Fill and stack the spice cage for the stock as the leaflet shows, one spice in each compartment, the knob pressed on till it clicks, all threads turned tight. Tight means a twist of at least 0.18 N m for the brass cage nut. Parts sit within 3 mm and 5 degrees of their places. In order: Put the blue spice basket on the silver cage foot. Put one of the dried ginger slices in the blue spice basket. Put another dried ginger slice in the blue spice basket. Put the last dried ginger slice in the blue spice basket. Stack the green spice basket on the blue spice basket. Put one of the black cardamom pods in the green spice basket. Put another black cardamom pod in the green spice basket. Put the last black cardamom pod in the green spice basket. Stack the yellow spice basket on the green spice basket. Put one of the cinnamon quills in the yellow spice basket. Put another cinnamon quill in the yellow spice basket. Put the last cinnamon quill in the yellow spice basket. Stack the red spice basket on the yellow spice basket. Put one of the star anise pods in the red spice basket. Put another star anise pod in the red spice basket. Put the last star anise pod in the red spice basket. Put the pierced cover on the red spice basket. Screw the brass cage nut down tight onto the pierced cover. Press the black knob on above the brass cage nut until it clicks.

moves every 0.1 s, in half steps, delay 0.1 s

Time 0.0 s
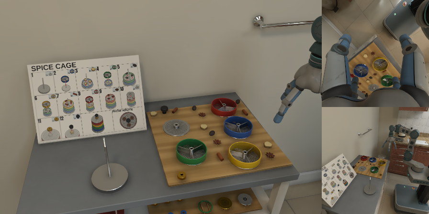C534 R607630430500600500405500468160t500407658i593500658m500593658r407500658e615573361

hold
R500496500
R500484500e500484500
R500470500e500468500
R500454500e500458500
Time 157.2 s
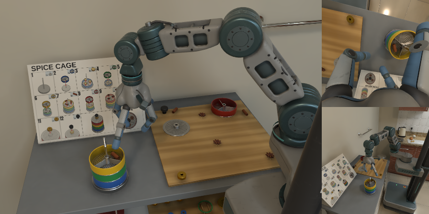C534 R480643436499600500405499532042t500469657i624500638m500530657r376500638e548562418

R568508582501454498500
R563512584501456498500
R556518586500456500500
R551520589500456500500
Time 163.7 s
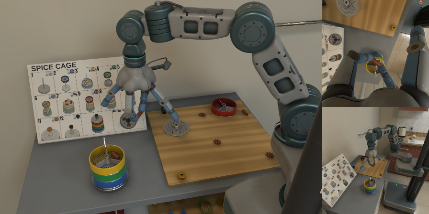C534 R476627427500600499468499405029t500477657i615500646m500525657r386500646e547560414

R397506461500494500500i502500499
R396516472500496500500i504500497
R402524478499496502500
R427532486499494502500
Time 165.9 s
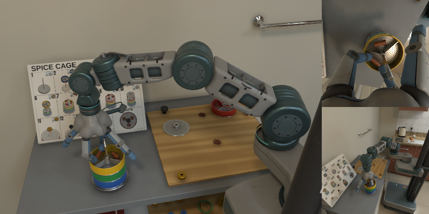C534 R449659419500600498473498404035t500474658i618500644m500527657r386500646e519580411

Ri503500497r494500496
Ri505500496r492500494
Ri505500496r493500494
Rr495500496
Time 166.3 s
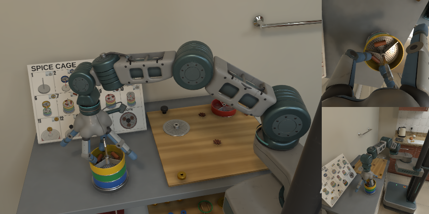C534 R449659419500600498473498404037t500472658i622500640m500528657r379500641e519580411

Ri502500498
R500496500
R500472500i501500499r499500499
R500444500
R504418501500508500500
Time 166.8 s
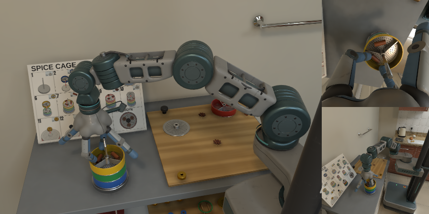C534 R448655419500600498473498404037t500472658i624500639m500528657r377500639e520578411

R511404506502516501500t500497500m500503500
R526406517503528499500
R544418527501538498500m500502500
R564438541501544498500
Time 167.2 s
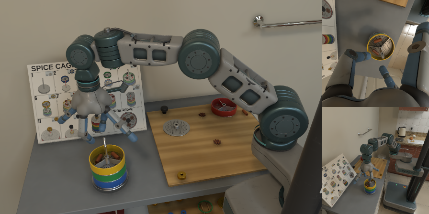C534 R452636421499600500459499409041t500470658i624500638m500530657r376500639e525569412

R580454550501548498500
R587470554501550498500
R589484557501548498500e579476522
R590494558500546500500
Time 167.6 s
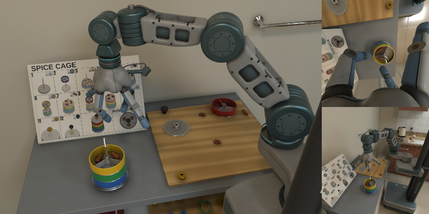C534 R467627430499600500433500426042t500469658i624500638m500530657r376500639e538563415

R594500559498544499500
R592506558499544497500
R590512558499544497500
R590516558500542500500
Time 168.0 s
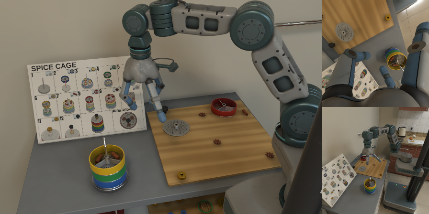C534 R487627443500600500412500453042t500469658i624500638m500530657r376500639e555558419

R593518556500540500500
R591520556500542500500
R589522555499542497500
R589524557499540497500
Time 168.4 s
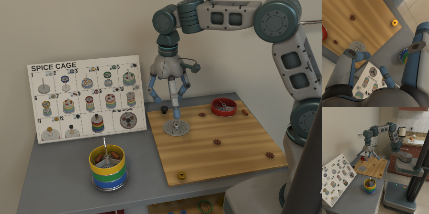C534 R506631455499600500401499483042t500469658i624500638m500530657r376500639e570555422

R589524557500540500500
R589526555500540500500
R589528555500540500500
R587532556500540500500
